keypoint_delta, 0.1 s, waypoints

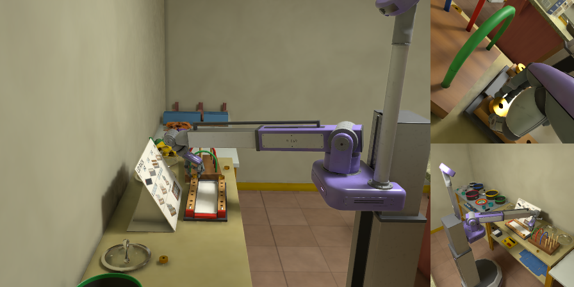R -87 755 1918, 0 100 0, 99 0 16, 24, tips 16 27 122, 23 67 123, 6 67 123, -8 29 64, -17 31 56. Base. Camera 1659, 1 29 96, 100 -2 0

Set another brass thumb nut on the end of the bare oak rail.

R501499500514501500485501498t500506498i500498499m500497499r500500499l501500501 B500501500
